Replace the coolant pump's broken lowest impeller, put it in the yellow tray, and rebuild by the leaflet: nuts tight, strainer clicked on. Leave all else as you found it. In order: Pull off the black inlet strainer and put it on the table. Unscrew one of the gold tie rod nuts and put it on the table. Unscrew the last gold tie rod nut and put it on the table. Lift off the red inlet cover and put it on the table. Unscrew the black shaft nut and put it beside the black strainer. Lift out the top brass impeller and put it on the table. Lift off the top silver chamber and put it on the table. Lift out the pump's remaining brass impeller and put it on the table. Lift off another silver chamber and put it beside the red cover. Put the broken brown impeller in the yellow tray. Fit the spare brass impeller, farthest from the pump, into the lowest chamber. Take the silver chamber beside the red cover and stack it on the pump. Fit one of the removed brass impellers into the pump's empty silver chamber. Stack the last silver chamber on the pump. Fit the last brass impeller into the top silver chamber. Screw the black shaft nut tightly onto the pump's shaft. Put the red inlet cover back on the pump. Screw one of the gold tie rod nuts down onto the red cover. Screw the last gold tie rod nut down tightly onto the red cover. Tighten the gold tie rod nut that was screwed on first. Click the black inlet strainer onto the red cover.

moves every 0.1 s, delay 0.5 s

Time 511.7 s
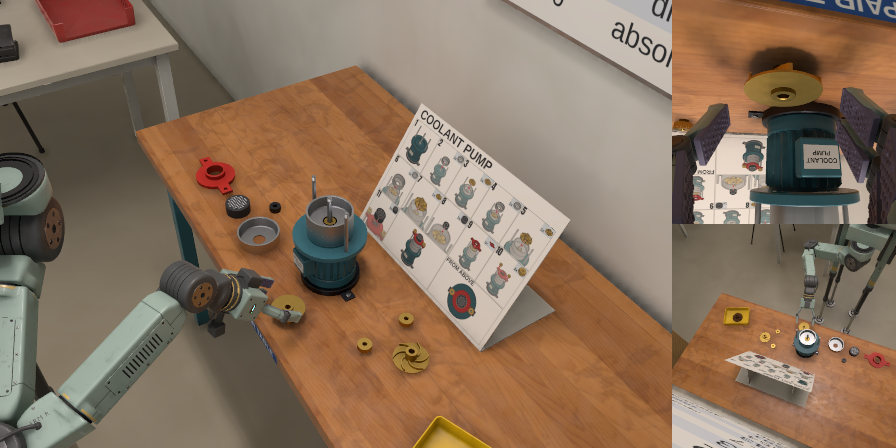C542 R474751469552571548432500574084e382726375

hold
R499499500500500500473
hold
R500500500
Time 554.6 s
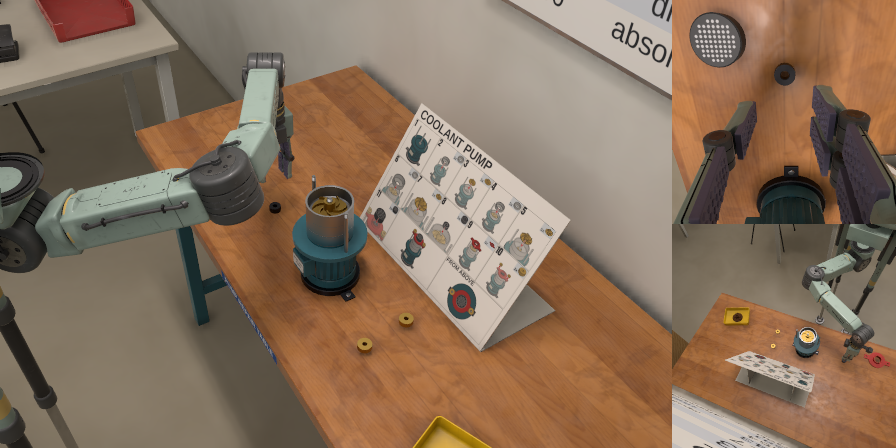C542 R466735549500600499587501550043e459670459

hold
R500512500500500500491
R500524500
R500529501
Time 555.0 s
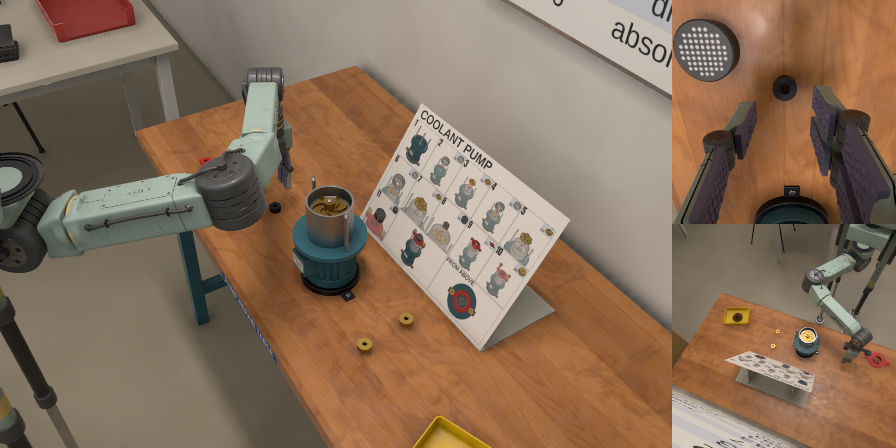C542 R466742550500600500587500550043e460674460

R500527501
R500523500
R500517500
R500509500
hold
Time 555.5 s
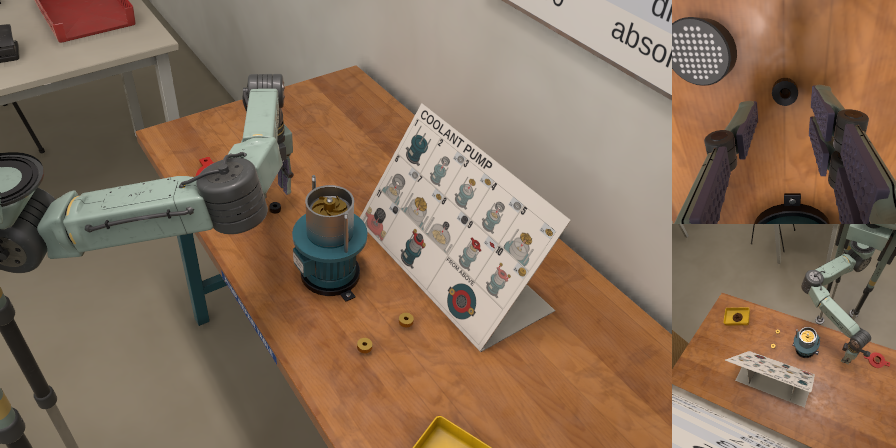C542 R466747550500600500587500550039e461677460

hold
R500500500500500500481
R500500500
hold
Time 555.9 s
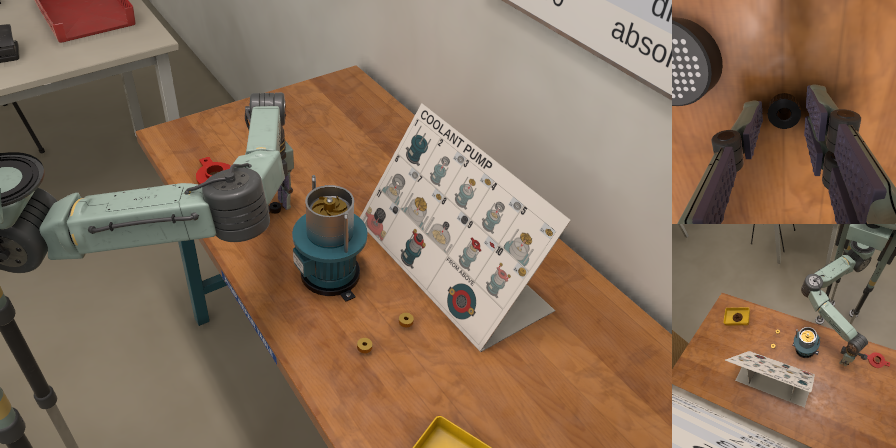C542 R466758550500600500587500550034e461682461

hold
hold
hold
hold
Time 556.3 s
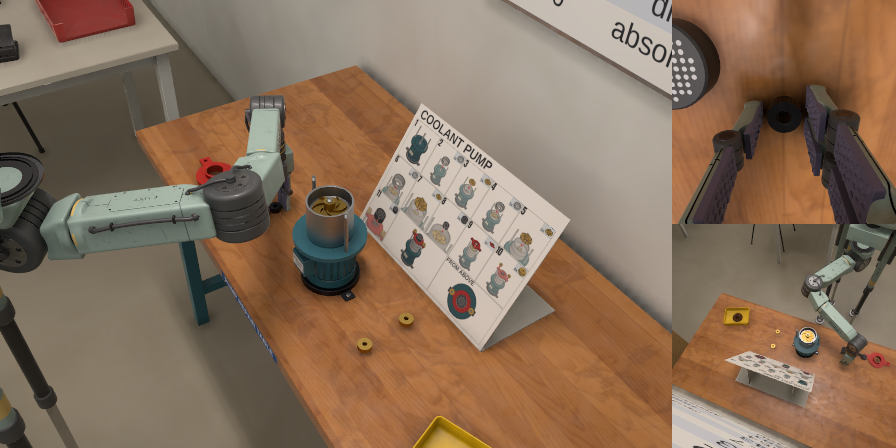C542 R466758550500600500587500550031e462682461

hold
hold
hold
R500486500
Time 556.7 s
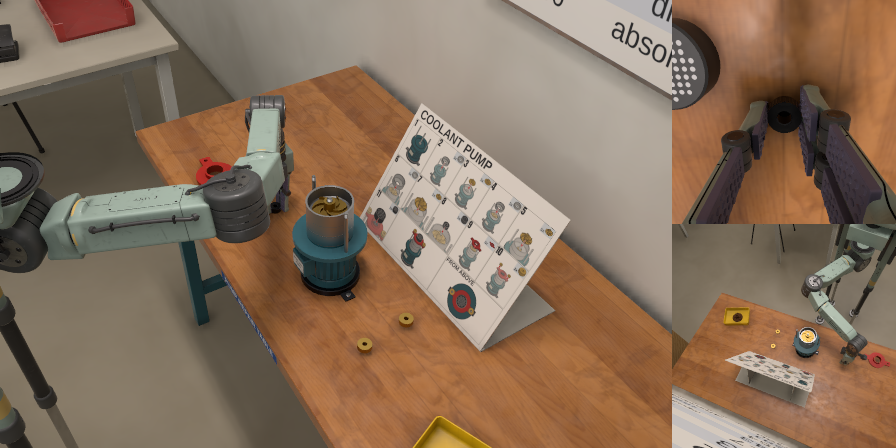C542 R466758550500600500587500550024e461682461

R500470499
R502457497500498500500
R504451494500494500500
R506449490500490500500
R508450487500487500500
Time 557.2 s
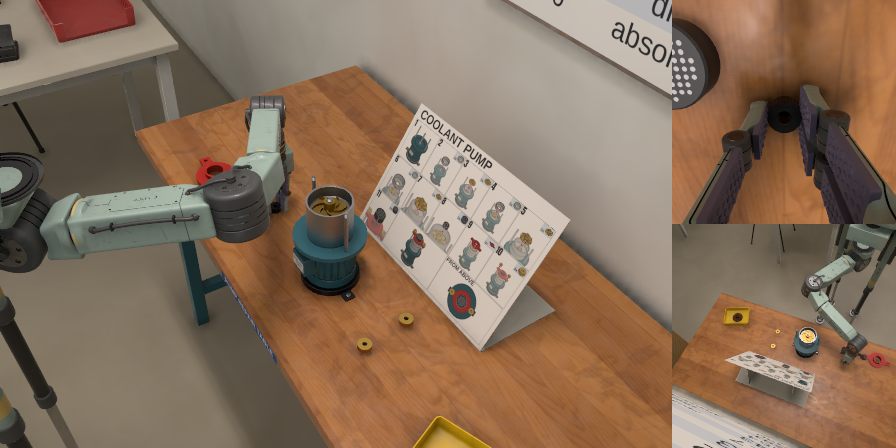C542 R466758550500600500587500550024e462682461

R511452483499483500500
R514453479499478500500
R516456475499474500500
R518460471500471500500
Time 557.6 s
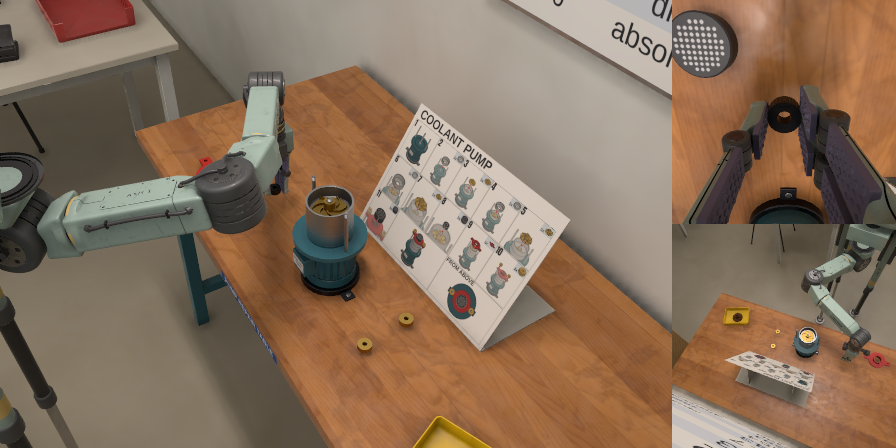C542 R467741549500600500584500554024e460674458

R521463467500467500500
R522468465499464500500
R524473463499461500500
R526477460499459500500
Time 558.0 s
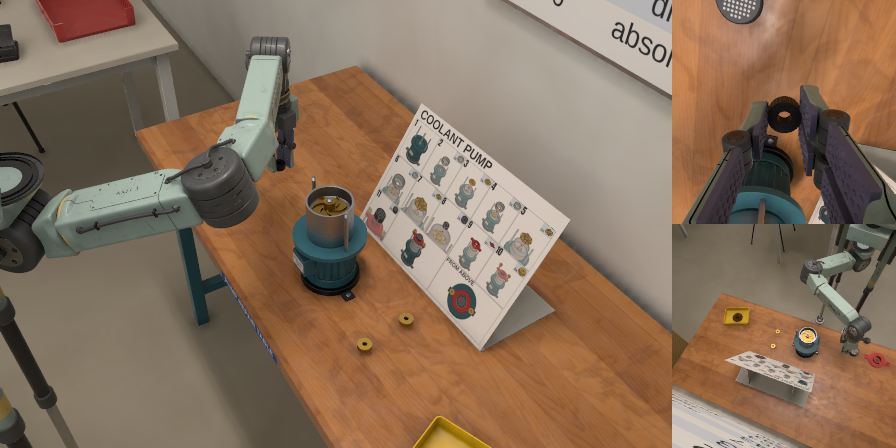C542 R471719541500600500568499574024e457665452

R527484458499457500500e493496478
R527491458499456500500e491494477
R523501463500461499500e495504480
R520511469500467499500e498513482
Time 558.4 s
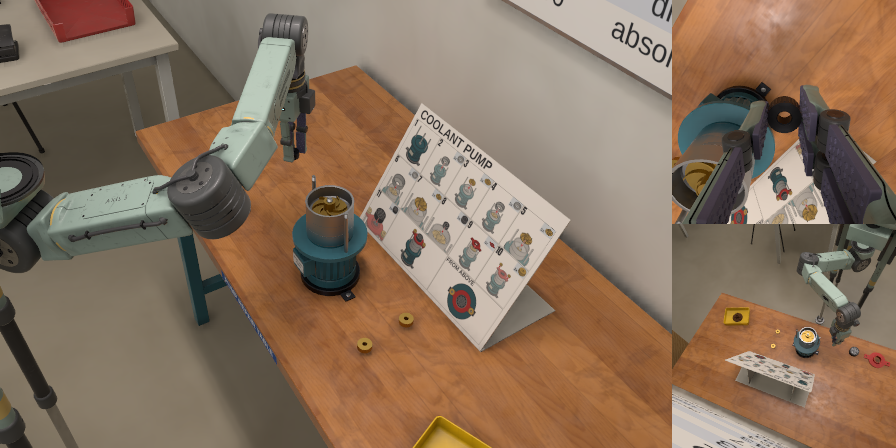C542 R480702527500600501524499597024e455663442

R512516481499480500500
R505514493499492500500
R501509498500497499500
hold
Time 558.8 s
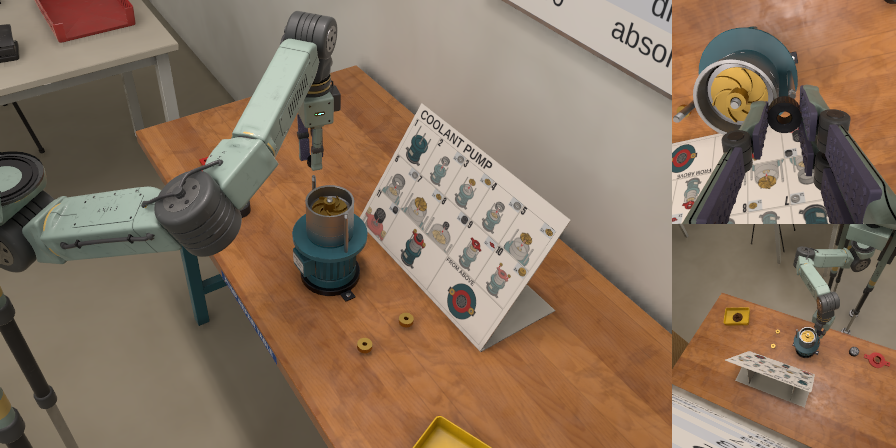C542 R492695509499600500461499592024e453662433

R500500500500500500500
hold
hold
R500503501
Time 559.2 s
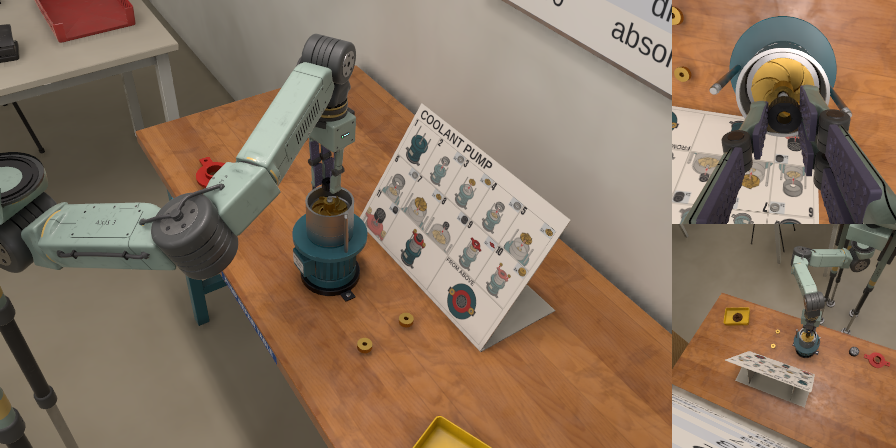C542 R498700500500600500433500574024e452667427

R500507501
R500510501
R500510500
R500509500
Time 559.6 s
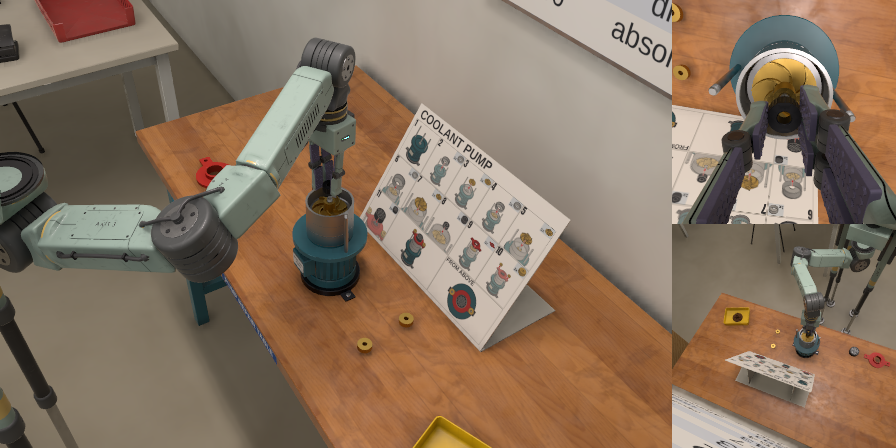C542 R498701500500600500433500574024e452667427

R500507500
R500504500
R500502501500504500500
R500502501500523500500
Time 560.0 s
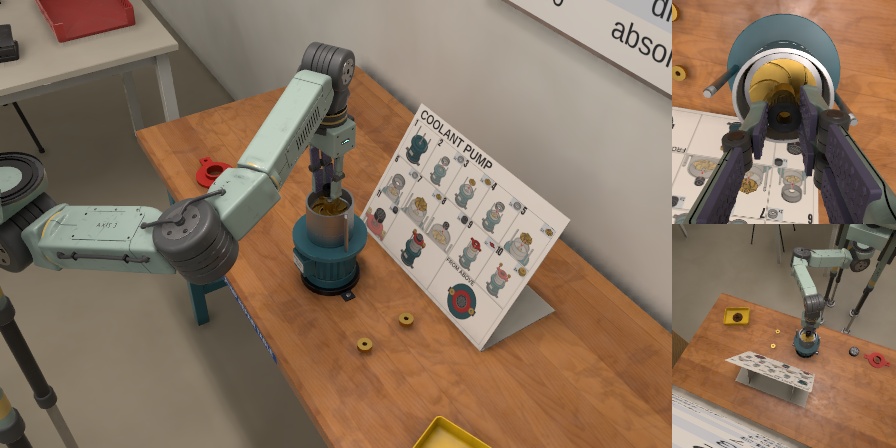C542 R498704500500600500433500574024e453669426

R500502501500544500500
R500502501500555500500
R500502501500556500500
R500502501500557500500
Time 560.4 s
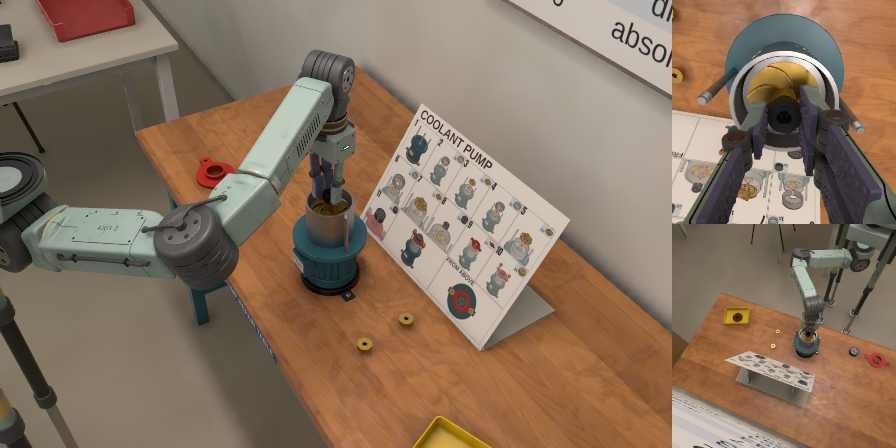C542 R498706500500600500433500574024e453670426

R500502501500555500500
R500502501500557500500
R500502501500557500500
R500502501500557500500
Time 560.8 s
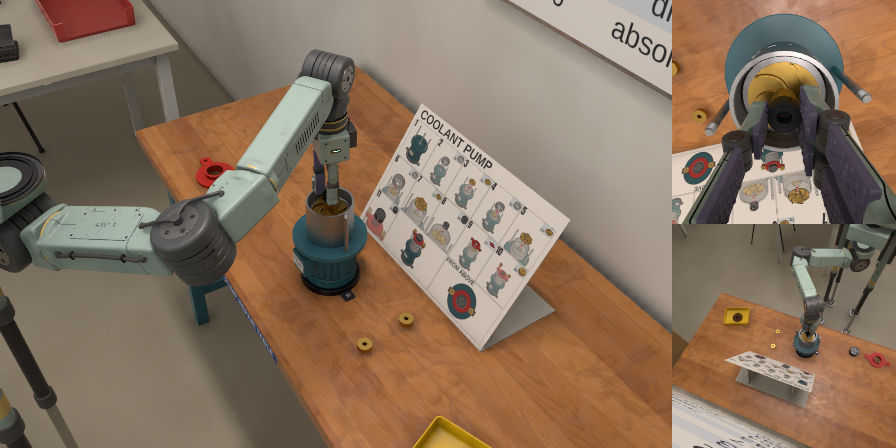C542 R498706500500600500481500598024e452667425

R500502501500557500500e494485501
R500502501500557500500e497493500
R500502500500555500500e500500500
R500502500500555500500
